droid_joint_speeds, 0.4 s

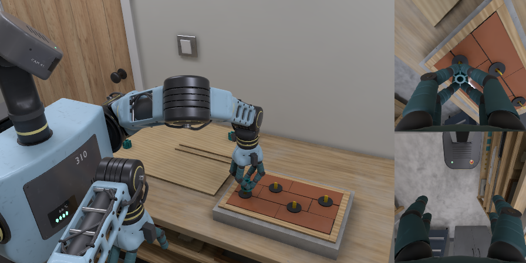R joints 91 23 -80 128 98 -98 15, 284 -21 212, 0 0 -100, 0 100 0, 112, tips 19 -66 131, 19 66 131, -19 66 131, -19 -66 131. L joints 120 -19 125 122 -105 -56 140, 335 427 108, -1 0 -100, 65 76 -1, 0, tips 19 7 131, 19 -7 131, -19 -7 131, -19 7 130. Torso joints 747. Base. Camera 676 -406 832, -44 73 -52, 88 47 -7

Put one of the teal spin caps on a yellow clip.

[0.00, 0.00, 0.00, 0.00, 0.00, 0.00, 0.00, 0.00, 0.000, 0.000, 0.000, 0.000, 0.000, 0.000, 0.000, 0.000, 0.000, 0.000, 0.000, 0.000, -0.05, 0.05, 0.03, 0.00, 0.09, 0.06, -0.08, 1.00, 0.000, 0.000, 0.000, 0.000, 0.000, 0.000, 0.000, 0.000, 0.000, 0.000, 0.000, 0.000, 0.000, 0.000, 0.000, 0.000]
